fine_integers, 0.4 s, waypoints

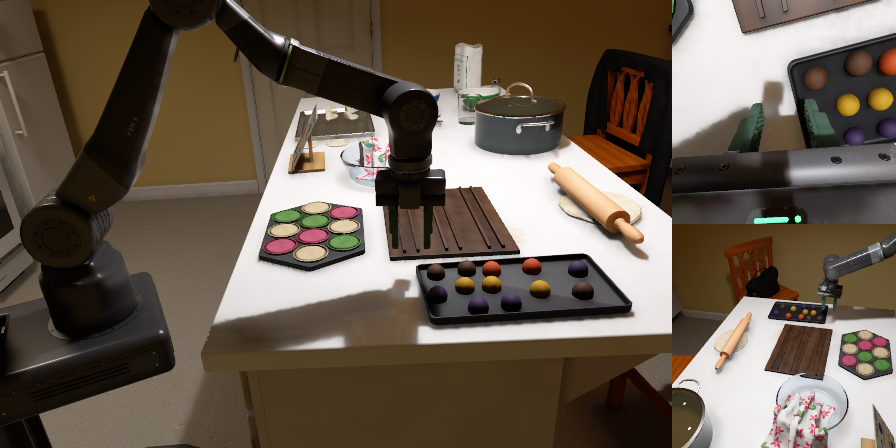R 582 -250 82, 0 0 -100, 83 -55 0, 42. Base. Camera 151 -953 503, 35 84 -42, 91 -42 -7
58165,-25047,8199,27697,14820,-83,4195,0,0,0

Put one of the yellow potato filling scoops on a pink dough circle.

60087,-27689,7909,29290,11419,-103,4195,-7,-15,0
